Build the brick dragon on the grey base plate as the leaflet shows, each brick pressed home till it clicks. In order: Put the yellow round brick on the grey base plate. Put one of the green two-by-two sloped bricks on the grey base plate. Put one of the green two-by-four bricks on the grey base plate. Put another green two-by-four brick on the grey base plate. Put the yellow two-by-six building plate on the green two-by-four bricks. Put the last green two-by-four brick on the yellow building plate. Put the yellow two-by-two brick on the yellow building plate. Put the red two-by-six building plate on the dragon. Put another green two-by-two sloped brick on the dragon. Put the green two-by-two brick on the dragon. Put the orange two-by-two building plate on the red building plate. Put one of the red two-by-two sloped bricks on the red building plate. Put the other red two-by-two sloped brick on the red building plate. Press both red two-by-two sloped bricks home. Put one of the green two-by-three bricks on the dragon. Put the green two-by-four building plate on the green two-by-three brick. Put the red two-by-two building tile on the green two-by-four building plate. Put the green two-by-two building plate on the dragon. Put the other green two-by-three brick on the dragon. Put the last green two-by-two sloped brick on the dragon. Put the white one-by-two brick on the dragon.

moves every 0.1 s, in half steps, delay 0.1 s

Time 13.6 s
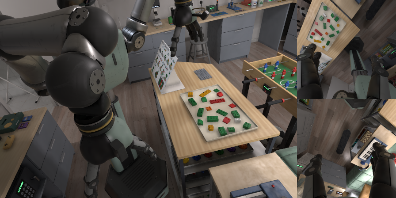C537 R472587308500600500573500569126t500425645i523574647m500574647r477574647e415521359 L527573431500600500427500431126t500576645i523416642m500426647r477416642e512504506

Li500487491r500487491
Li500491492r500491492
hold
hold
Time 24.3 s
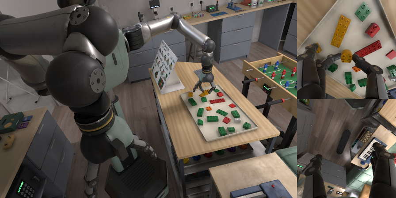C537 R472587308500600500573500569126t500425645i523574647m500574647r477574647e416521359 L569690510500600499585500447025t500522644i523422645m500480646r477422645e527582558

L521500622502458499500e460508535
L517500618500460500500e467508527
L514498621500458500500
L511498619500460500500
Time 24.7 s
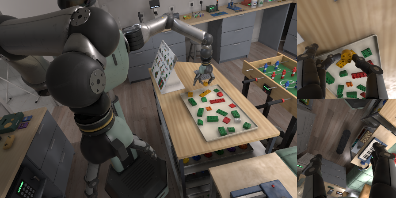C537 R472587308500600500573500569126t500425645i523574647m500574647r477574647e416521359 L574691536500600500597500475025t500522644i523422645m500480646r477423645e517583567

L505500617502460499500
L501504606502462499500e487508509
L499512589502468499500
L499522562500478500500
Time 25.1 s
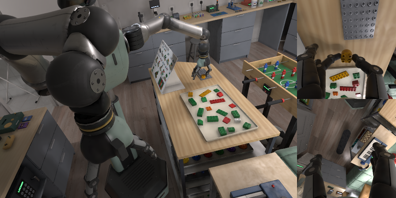C537 R472587308500600500573500569126t500425645i523574647m500574647r477574647e416521359 L576692564500600500600500508025t500522644i523422645m500480646r477423645e511584570

L497532533500486500500
L498526510
L498512501
hold
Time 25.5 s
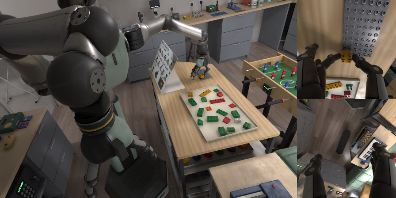C537 R472587308500600500573500569126t500425645i523574647m500574647r477574647e416521359 L576698570499600500599501517025t500522644i523423645m500480646r477423645e514585569

hold
hold
hold
hold
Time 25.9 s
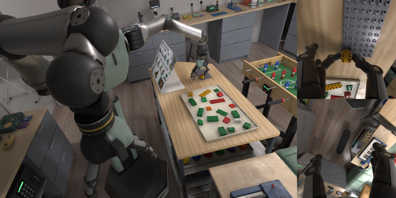C537 R472587308500600500573500569126t500425645i523574647m500574647r477574647e416521359 L576698570500600500599500517025t500522644i523423645m500480646r477423645e514585569

L498498496
hold
hold
hold
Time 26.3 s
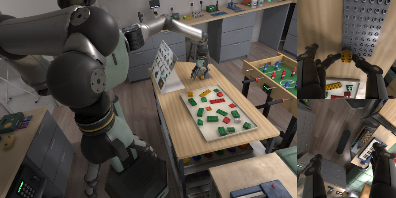C537 R472587308500600500573500569126t500425645i523574647m500574647r477574647e416521359 L576698570500600500599500517025t500522644i523423645m500480646r477423645e514585569

L498500505
L498502510
L497502506
L495504503
L496504500
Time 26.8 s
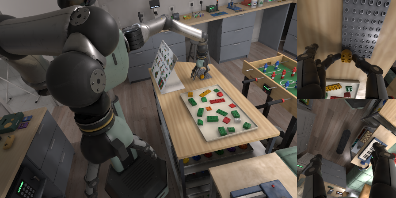C537 R472587308500600500573500569126t500425645i523574647m500574647r477574647e416521359 L576699571500600500599500517025t500522644i523423645m500480646r477423645e514585568

L497504499
hold
L498500501
hold
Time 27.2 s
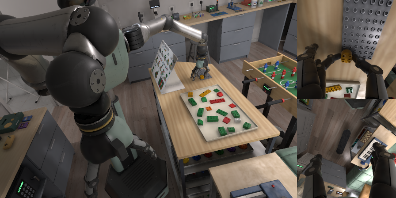C537 R472587308500600500573500569126t500425645i523574647m500574647r477574647e416521359 L576700571500600500599500517025t500522644i523423645m500480646r477423645e515585568

hold
L496504502
L496508502497500499500
L496512502
L496514502
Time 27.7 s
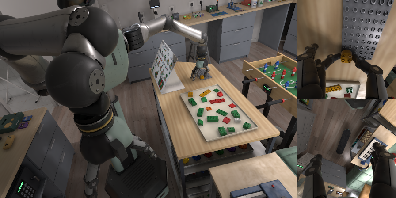C537 R472587308500600500573500569126t500425645i523574647m500574647r477574647e416521359 L576701571500600499599500517025t500522644i523423645m500480646r477423645e515585568

L496510502
Lt500478491m500535483
L496504502
L496498502
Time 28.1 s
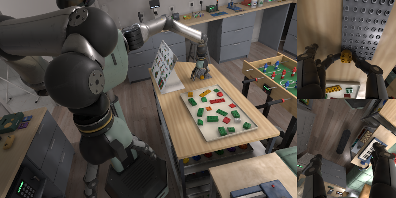C537 R472587308500600500573500569126t500425645i523574647m500574647r477574647e416521359 L576701571500600499599500517025t500522644i523423645m500479646r477423645e515585568

L496498502
hold
hold
L496498500t500483494m500527488
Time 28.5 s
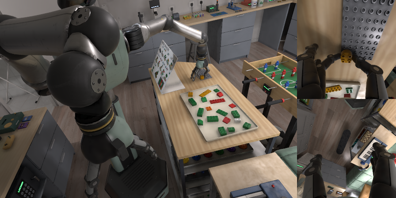C537 R472587308500600500573500569126t500425645i523574647m500574647r477574647e416521359 L576701571500600499599500517025t500522644i523423645m500480646r477423645e515585568

L496496500t500494498m500510497
Lt500500499m500500501
Lt500501500m500499500
hold
Lt500501500m500500499
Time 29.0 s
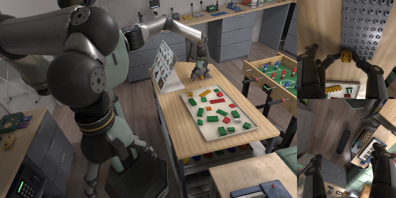C537 R472587308500600500573500569126t500425645i523574647m500574647r477574647e416521359 L576700571500600499599500517029t500524644i523423645m500477647r477423645e514585568

Lt500502500m500498500
L499494498t500507500i500492496m500492500r500492496
L499474494t500510500i500484491m500489500r500484491
L495458482500496500500t500508500i500483491m500492500r500483491e483498511
L493462447500484500500i500484490r500484490e487502509
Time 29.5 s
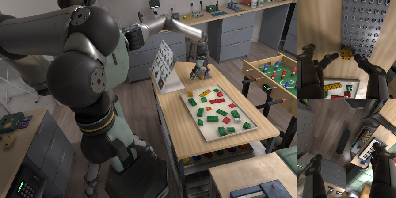C537 R472587308500600500573500569126t500425645i523574647m500574647r477574647e416521359 L576696569500600499598500518046t500532644i523410639m500468647r477410639e512584570

L493478409500474500500t500502501i500489492r500489492e498510501
L488488387503470501500i500493494r500493494
L485490377501468502500
L478492376500468500500
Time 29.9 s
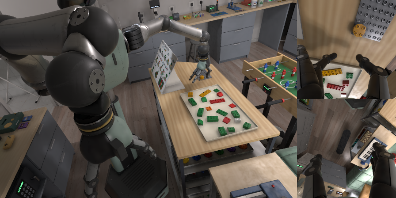C537 R472587308500600500573500569126t500425645i523574647m500574647r477574647e416521359 L574692546500600499592500539049t500534645i523400631m500467646r477400632e513586569

L472494382500466500500i500497497r500497497
L468494383500466500500
L464496381501466502500
L464496381501466502500i500496496r500496496
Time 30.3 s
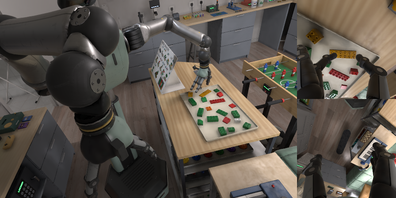C537 R472587308500600500573500569126t500425645i523574647m500574647r477574647e416521359 L568692520501600500579499561049t500534645i523400632m500467646r477400632e520585564

L463496382498466501500
L462498385498466501500r500497498
L459498384500466500500
L460498381500466500500r500497497
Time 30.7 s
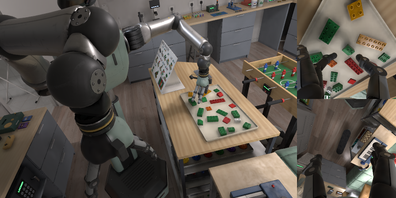C537 R472587308500600500573500569126t500425645i523574647m500574647r477574647e416521359 L561692497500600500564500577049t500534645i523400632m500467646r477399631e530583556

L461496383500466500500
L459496384500466500500r500499499
L462498384500468500500
L461498387498468501500
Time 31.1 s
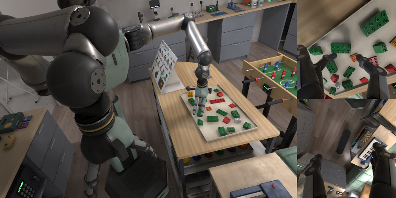C537 R472587308500600500573500569126t500425645i523574647m500574647r477574647e416521359 L552692468501600501540499592049t500534645i523400632m500467646r477397629e546580530

L463500395498470501500
L471510420500476500500
L481520447500484500500
L489516474498492501500
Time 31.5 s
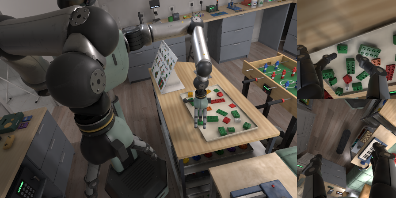C537 R472587307500600500573500569126t500425645i523574647m500574647r477574647e416521359 L546694449500600501522499597049t500534645i523400632m500467646r477397629e552582511

hold
hold
hold
hold
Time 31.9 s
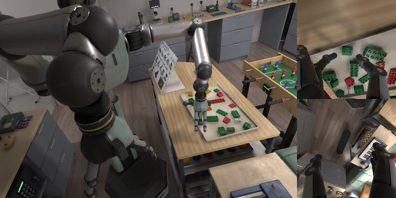C537 R472587308500600500573500569126t500425645i523574647m500574647r477574647e415521359 L546695449500600500521500598049t500534645i523400632m500467646r477397629e552583511

hold
L500508500t500496500i500497497m500503500e501500486
L498520501t500492500m500507500
L497522499t500489500m500510500
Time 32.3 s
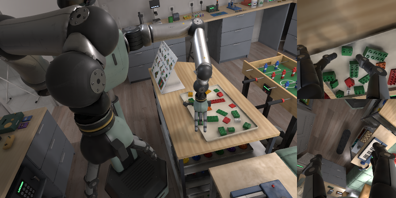C537 R472587308500600500573500569126t500425645i523574647m500574647r477574647e415521359 L546697448500600500521500598047t500533645i523400632m500468647r477397629e552583510

L498518501t500488500i500497497m500512500
L498510501t500496499m500505499r500501501
L496506502t500488496i500499499m500516495r500504504
L496504502t500481492i500502501m500528488r500506505
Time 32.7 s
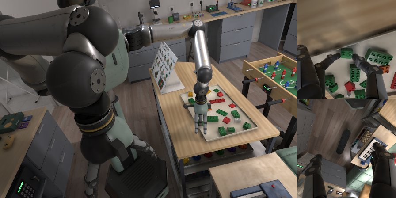C537 R472587308500600500573500569126t500425645i523574647m500574647r477574647e415521359 L546700448500600500521500598029t500524645i523401632m500477646r477398629e552584509

Lt500476490i500505504m500534484r500506505
L498498501i500506504r500506505
L498492501i500504503m500533484r500506505
L498472501i500502502r500507505
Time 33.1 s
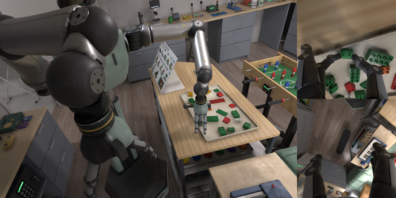C537 R472587308500600500573500569126t500425645i523574647m500574647r477574647e415521359 L546701449500600500521500598025t500522644i523409639m500479646r477404635e552585509

L497452508500496500500
L504450538500484500500
L513460577500472500500i500501500r500505503
L521476604500462500500i500502501r500506503
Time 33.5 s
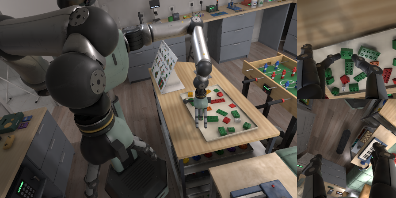C537 R472587307500600500573500569126t500425645i523574647m500574647r477574647e415521359 L548691457500600500510500599025t500522644i523411640m500479646r477411640e549581521

L524492618502458499500i500503502
L524498623502456499500i500505503r500505502
L524500623500456500500r500505502
L524500623500456500500i500502501r500505503
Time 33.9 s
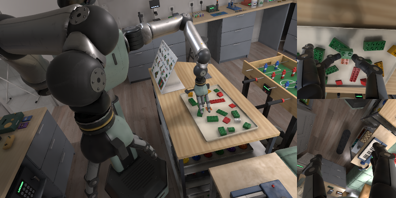C537 R472587308500600500573500569126t500425645i523574647m500574647r477574647e415521359 L553690483500600500477500597025t500522644i523415642m500479646r477418643e538581546

L524498623500456500500i500501501r500504502
L524498623500456500500e428506574
L524498623502456499500e433510562
L523498621502456499500i500497498e438510550
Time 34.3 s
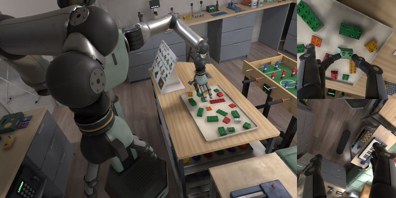C537 R472587308500600500573500569126t500425645i523574647m500574647r477574647e416521359 L559690511500600500446500584025t500522644i523416643m500479646r477422645e521582563

L523498621500456500500e444506543
L526498622500456500500e451506532
L525498620502458499500
L522498619502458499500i500501500
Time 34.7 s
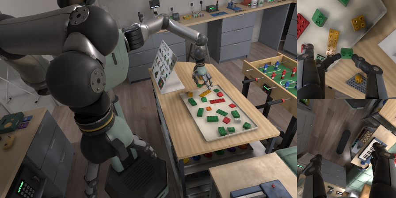C537 R472587308500600500573500569126t500425645i523574647m500574647r477574647e415520358 L565690538500600500422500562025t500522644i523413641m500479646r477422645e509583571

L522498624500456500500
L525498620500456500500i500502501e489502506
L526498622502456499500i500504502e500504500
L526498622502456499500e511508494
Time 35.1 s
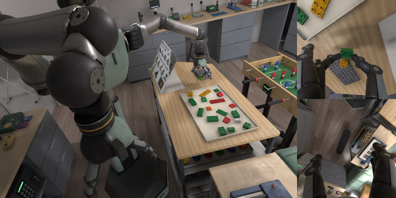C537 R472587308500600500573500569126t500425645i523574647m500574647r477574647e416521359 L570690561499600499407500537025t500522644i523414642m500479646r477422645e506583573

L524498623502456499500
L524500618502458499500i500503502
L522502615500458500500
L520508602502462499500
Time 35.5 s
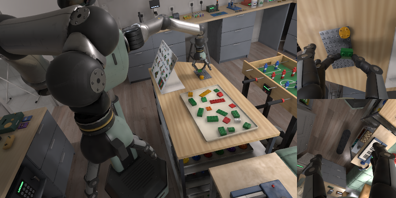C537 R472587308500600500573500569126t500425645i523574647m500574647r477574647e416521359 L576691591499600499400499501025t500522644i523419644m500479646r477422645e514585568

L521510586504468498500i500500499e563502449
L515514553504480498500e546488462
L502522526504490498500e526484480
L491524505500494500500i500503501e514492488
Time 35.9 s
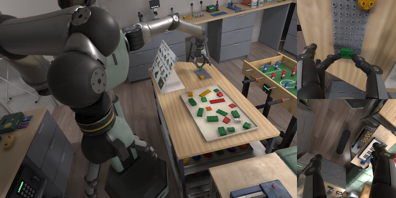C537 R472587308500600500573500569126t500425645i523574647m500574647r477574647e416521359 L580694604500600500401500485025t500522644i523419644m500479646r477422645e523584561

L490512498
hold
hold
hold
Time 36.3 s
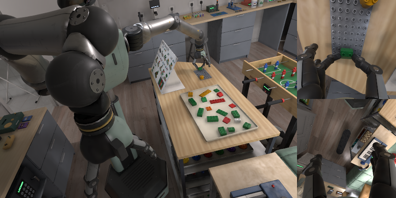C537 R472587308500600500573500569126t500425645i523574647m500574647r477574647e416521359 L579697604500600500401500483025t500522644i523422645m500479646r477422645e525583560

L495500498501500497500
L493502499503500496500
L492504502
L495506503
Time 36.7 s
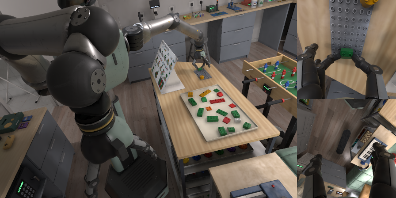C537 R472587308500600500573500569126t500425645i523574647m500574647r477574647e416521359 L578698604501600501401501483025t500522644i523422645m500479646r477422645e524583561

L497506499
L497506499
hold
hold
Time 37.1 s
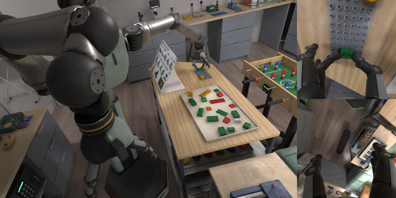C537 R472587308500600500573500569126t500425645i523574647m500574647r477574647e416521359 L578699604501600501401501483025t500522644i523422645m500479646r477422645e525583560

hold
L497506499502500499500
L496512497
L498514496502500499500
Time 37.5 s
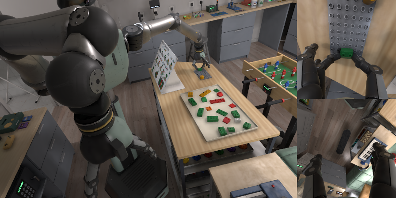C537 R472587308500600500573500569126t500425645i523574647m500574647r477574647e416521359 L578700604501600502401502483025t500522644i523422645m500479645r477422645e525583560

L497512499
L497512499
hold
L497506499
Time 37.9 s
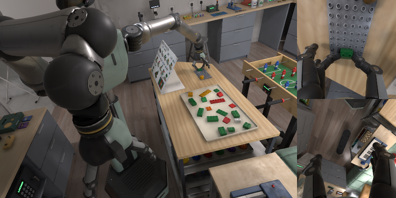C537 R472587307500600500573500569126t500425645i523574647m500574647r477574647e416521359 L578700604502600502401502483025t500521644i523422645m500479645r477422645e526583559

L499500498
hold
L497500499
hold
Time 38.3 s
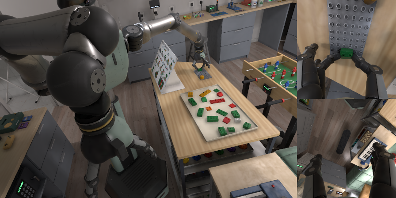C537 R472587308500600500573500569126t500425645i523574647m500574647r477574647e416521359 L578700604502600502401502483025t500522644i523422645m500479645r477422645e526583559

hold
Lt500483494m500526490
L497498499t500494498m500509497
Lt500501500m500500501
Lm500499500
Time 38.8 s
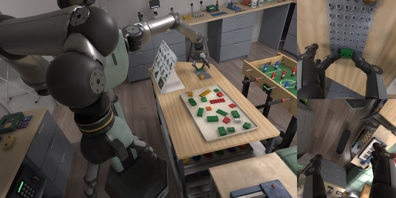C537 R472587308500600500573500569126t500425645i523574647m500574647r477574647e416521359 L578700604502600502401502483026t500522644i523422645m500478646r477422645e526583560

Lt500501500
hold
Lt500503500m500498500e508498494
L497494499t500508500i500492496m500493500r500492496
L494472497500502500500t500513500i500486492m500487500r500486492
